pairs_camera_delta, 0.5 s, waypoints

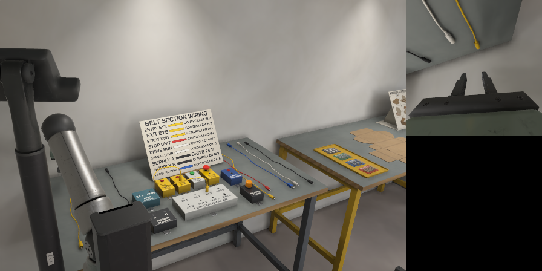R -641 112 1611, -26 34 90, -96 -1 -27, 36. Base. Camera 882, 3 -92 -39

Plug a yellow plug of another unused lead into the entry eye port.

position x=-32 y=+48 z=+36 rotation rx=+2.3 ry=-1.9 rz=-5.8 | base forward=+0 left=+0 turn_left=+0.0
